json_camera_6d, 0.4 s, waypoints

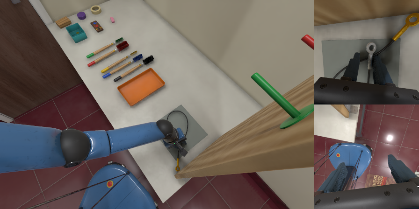R 63 408 468, 6 31 95, 85 48 -21, 94. L 116 195 796, 41 45 80, -85 51 14, 33. Base. Camera 828, 2 -43 -90
{"right": {"position": [0.063, 0.408, 0.468], "rotation": [0.523, -0.820, 0.232, 0.850, 0.482, -0.212], "gripper": 0.094}, "left": {"position": [0.116, 0.195, 0.796], "rotation": [0.346, 0.732, -0.587, -0.846, 0.514, 0.143], "gripper": 0.033}, "base": [0.000, 0.000, 0.000]}

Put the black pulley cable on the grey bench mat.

{"right": {"position": [0.063, 0.408, 0.468], "rotation": [0.523, -0.820, 0.232, 0.850, 0.482, -0.212], "gripper": 0.094}, "left": {"position": [0.115, 0.196, 0.795], "rotation": [0.347, 0.733, -0.585, -0.848, 0.512, 0.139], "gripper": 0.046}, "base": [0.000, 0.000, 0.000]}
